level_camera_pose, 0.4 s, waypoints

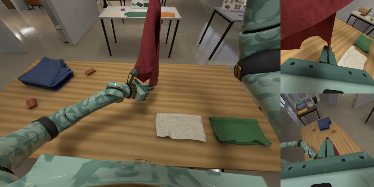R 61 34 412, -81 50 29, 35 1 94, 3. L 57 408 348, 76 43 49, 55 -1 -84, 3. Base. Camera 1422, 0 80 60, 100 0 0
R515509353419550529535501594003 L514602337576543549555499416003 B500500500

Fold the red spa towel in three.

R510512359424550541548500588004 L508592333568552552562499421004
